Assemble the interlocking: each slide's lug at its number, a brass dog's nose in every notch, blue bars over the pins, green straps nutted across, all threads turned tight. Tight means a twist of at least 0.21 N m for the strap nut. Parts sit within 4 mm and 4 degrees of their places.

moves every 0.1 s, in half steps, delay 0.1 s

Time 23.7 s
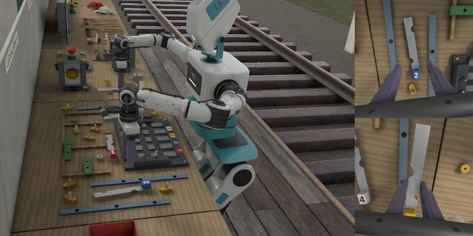C525 R435709757499600500479500598028e489649809 L463701563500600500465500594042e537642556

R552488386 L500570500e504520495
R552494386499498498500 L502566499e509516495
R552496386 L502560499e503518496
R553496383 L500548500e501518497
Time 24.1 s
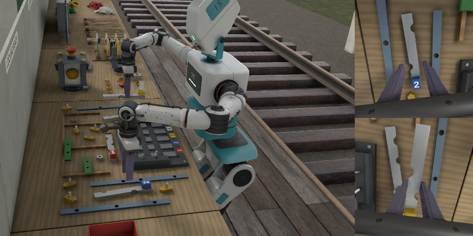C525 R445708735500600501478499598028e481644803 L463714563500600500465500593042e538645556

R553496383 L500534500501500502500e504508498
R553496383498498501500 L502516499e504504498
R554496385
R551494384497498499500
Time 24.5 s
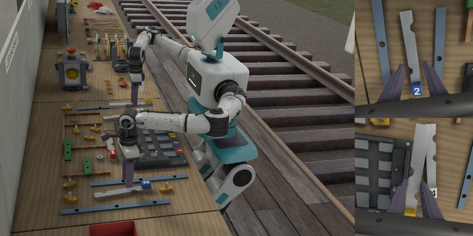C525 R458708707499600501478499597028e465636781 L463720563500600500465500593042e538648555

R551494384
R551498384 L500500500
R551502384e476484378 L500500500
R547516393498498501500e487490381
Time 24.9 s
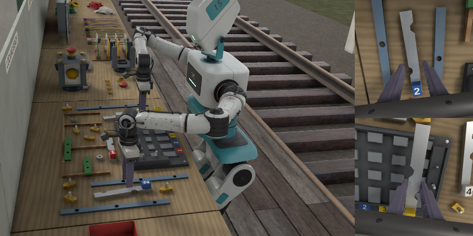C525 R470709682500600501477499597028e458633755 L463720563500600500465500593042e538648555

R540532408e492506396
R525542443e494520436
R510540475e495520473
R501524493e496514493
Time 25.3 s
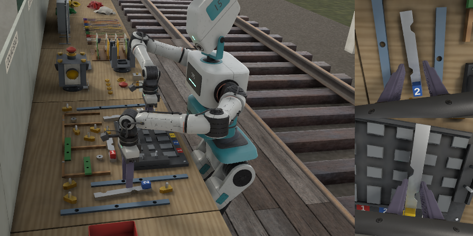C525 R476717669499600500476499597028e456635740 L463721563500600500465500593042e538648555

Re499504498
hold
hold
R498508501 L501514497
R500520500501500497500 L500530496499502498500
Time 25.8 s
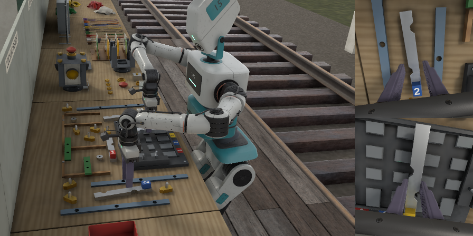C525 R476719668499600500476500597028e456638739 L463721563500600500465500594042e538649555

R500524500 L501540497
R500520500 L500538500
R500512500 L501528502
R500510500 L498516501
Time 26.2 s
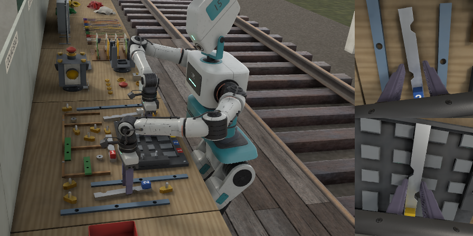C525 R476725668500600500476500597028e455641738 L463729563501600500465500594042e537651555

R500502500
R500498500499500503500
L500500500
hold
R500494500500500500500
hold
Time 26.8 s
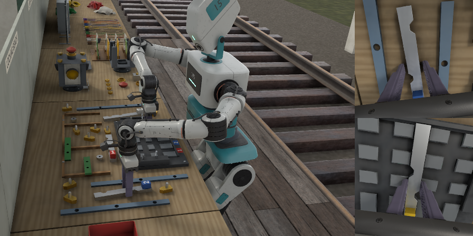C525 R476726668501600500476500597028e455641738 L463730563500600500465500594042e537652555

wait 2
R500500500500500500510 L500498500500500500460
L500500500500500500460
L500500500500500500460
hold
L500500500500500500471
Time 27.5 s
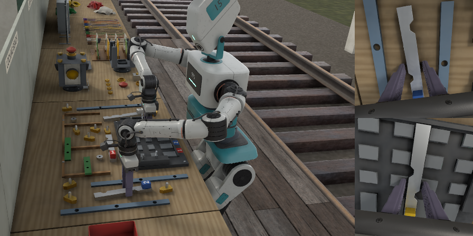C525 R476726668501600500476500597038e455641738 L463730563500600500465500594029e537652555

hold
R500500500 L500498500
R500488500499500503500 L500480500
R501470502499500503504 L501454502
R497452511500498500500 L501422515
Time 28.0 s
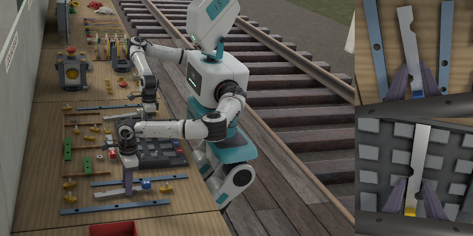C525 R476724668500600500476500597038e455639739 L463728563501600500465500594028e537651555

R489442523500496500500 L505400531499502503500
R480446540500496500500 L510410560
R472458555500494500500 L518434588500504500500e500470504
R466476565500494500500 L521464604e490476507
